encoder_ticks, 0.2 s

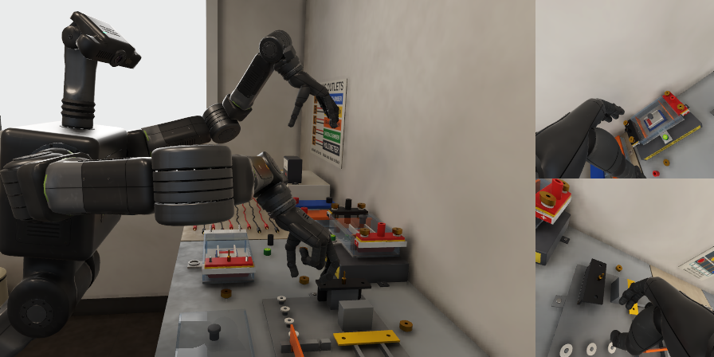R joints 108 41 -102 114 59 -87 98, 514 -176 105, -1 -1 -100, 92 -40 0, 43, tips 15 18 124, 24 75 125, 7 76 125, -10 40 66, -21 39 60. L joints 108 22 -51 74 58 -109 39, 587 144 386, 0 0 -100, -100 0 0, 96, tips 15 12 123, 21 -106 124, 4 -106 125, -13 -107 122, -28 -104 102. Torso joints 220. Base. Camera 326 -903 442, 13 97 -19, 99 -13 3
3273,2514,882,3345,2719,1054,3169,43,15,18,124,24,75,125,7,76,125,-10,40,66,-21,39,60,3280,2294,1465,2892,2707,813,2492,96,15,12,123,21,-106,124,4,-106,125,-13,-107,122,-28,-104,102,220,0,0,2048

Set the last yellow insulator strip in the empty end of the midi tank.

3275,2490,878,3287,2740,1006,3237,43,15,17,125,24,75,125,7,76,126,-9,40,66,-21,39,60,3281,2294,1465,2891,2708,813,2492,96,15,12,123,21,-106,124,4,-106,125,-13,-107,122,-28,-104,102,220,0,0,2048
